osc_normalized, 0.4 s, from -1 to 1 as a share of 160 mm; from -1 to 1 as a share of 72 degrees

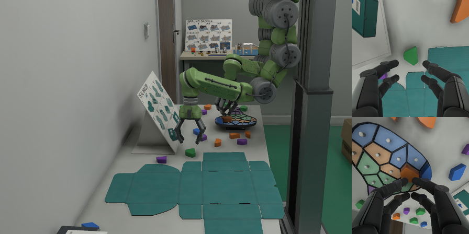R 278 -25 85, 12 -20 -97, 87 50 1, 7, tips 18 -11 145, 18 11 145, -18 8 145, -18 -8 145. L 449 292 76, 4 11 -99, -99 12 -3, 49, tips 19 33 147, 18 -33 146, -18 -32 146, -18 33 147. Base. Camera 440 1956 769, 4 -94 -34, -100 -3 -3

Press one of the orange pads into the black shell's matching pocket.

[0.001, -0.004, -0.067, 0.002, 0.002, 0.000, 0.88, 0.000, -0.028, 0.016, 0.000, 0.038, 0.024, 0.000, 0.059, 0.024, 0.000, -0.059, 0.024, -0.016, 0.021, -0.131, 0.085, 0.019, 0.132, 0.21, 0.000, 0.000, 0.000, 0.000, 0.000, 0.000, 0.000, 0.000, 0.000, 0.000, 0.000, 0.000, 0.000, 0.000, 0.000]
